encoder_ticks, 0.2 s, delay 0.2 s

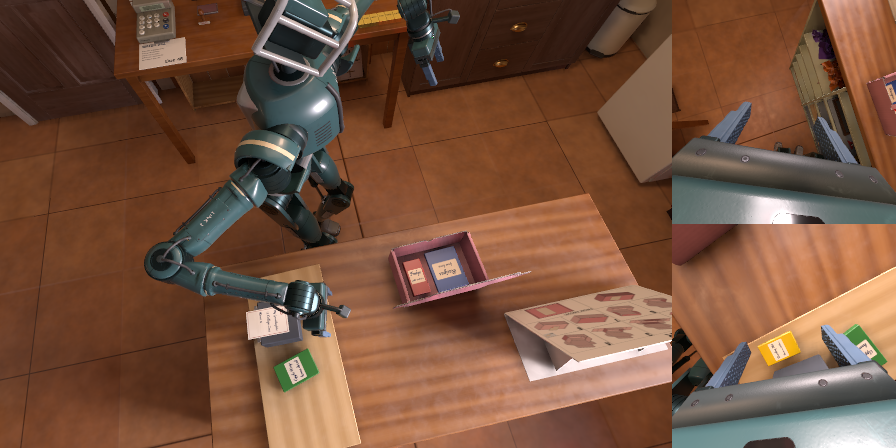R joints 96 118 -101 125 86 -72 -9, 270 -477 986, 24 7 -97, 28 -96 0, 99. L joints 115 75 -84 139 90 -92 63, 368 265 1172, 50 0 -86, 0 -100 0, 88. Torso joints 449. Base. Camera 362 -617 1984, -14 37 -92, 95 31 -2
3136,3394,898,3476,3032,1224,1944,99,3358,2906,1096,3627,3075,1003,2769,88,449,0,0,2048

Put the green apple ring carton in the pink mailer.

3152,3429,903,3206,3149,1162,1411,99,3358,2905,1096,3627,3075,1002,2770,88,448,0,0,2048
